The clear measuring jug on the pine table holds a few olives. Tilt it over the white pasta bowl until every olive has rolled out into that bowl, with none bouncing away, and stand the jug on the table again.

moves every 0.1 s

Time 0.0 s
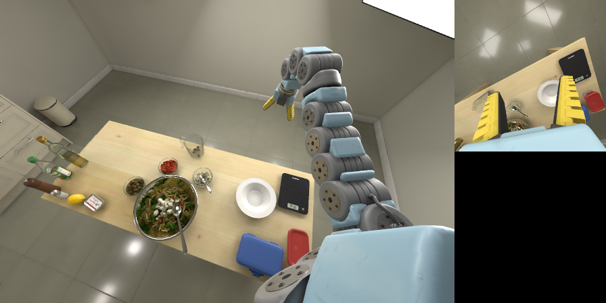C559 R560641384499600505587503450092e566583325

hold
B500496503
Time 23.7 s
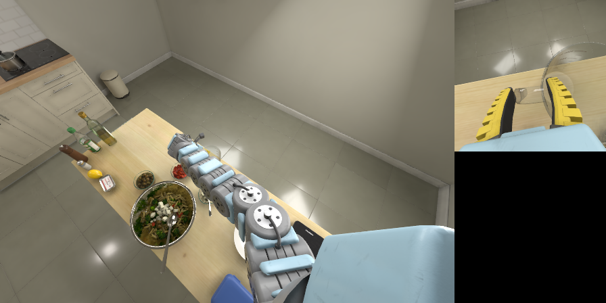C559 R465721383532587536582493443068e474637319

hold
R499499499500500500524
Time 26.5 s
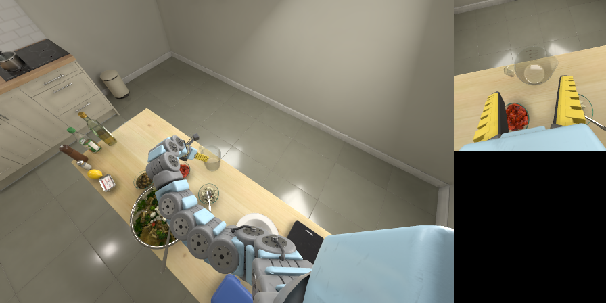C559 R464690359532587536582493443092e464635282

hold
hold
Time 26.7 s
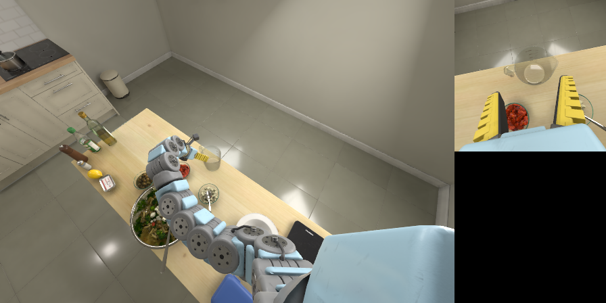C559 R464690359532587536582493443092e464635282

done
